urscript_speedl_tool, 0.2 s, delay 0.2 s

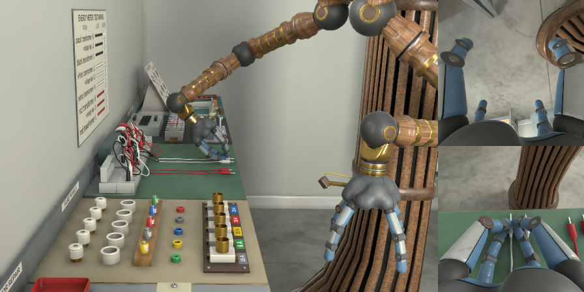R 36 552 1970, 68 73 1, -51 49 -71, 8, tips 0 -12 177, 13 0 177, 3 16 179, -17 -4 179. L 363 525 1113, 0 100 0, -47 0 88, 195, tips 0 110 179, 110 0 179, 0 -110 179, -110 0 179. Base. Camera 576, 1 25 97, 100 -3 0

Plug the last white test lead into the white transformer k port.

speedl(in_tool([0.085, 0.022, -0.033, 0.05, -0.05, -0.08]), a=5) # right
rq_move(255) # right
set_thumb([0.000, 0.010, 0.000]) # right
set_index([-0.015, 0.000, -0.008]) # right
set_middle([0.000, -0.008, -0.006]) # right
set_ring([0.006, -0.001, -0.004]) # right
speedl(in_tool([0.000, 0.000, 0.000, 0.00, 0.00, 0.00]), a=5) # left
rq_move(0) # left
set_thumb([0.000, 0.000, 0.000]) # left
set_index([0.000, 0.000, 0.000]) # left
set_middle([0.000, 0.000, 0.000]) # left
set_ring([0.000, 0.000, 0.000]) # left
set_base([0.000, 0.000, 0.00])
